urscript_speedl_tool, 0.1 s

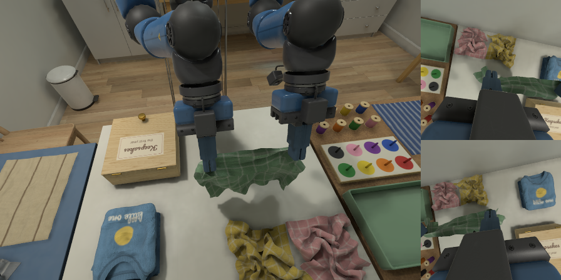R -15 332 184, 6 88 -47, -99 0 -12, 2. L 158 332 205, 6 88 -47, -99 0 -13, 1. Base. Camera 609, -3 81 58, 100 4 0

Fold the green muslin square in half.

speedl(in_tool([-0.081, 0.000, 0.008, 0.02, 0.10, 0.01]), a=5) # right
rq_move(255) # right
speedl(in_tool([-0.079, -0.002, 0.010, 0.00, 0.08, 0.00]), a=5) # left
rq_move(255) # left
set_base([0.000, 0.000, 0.00])
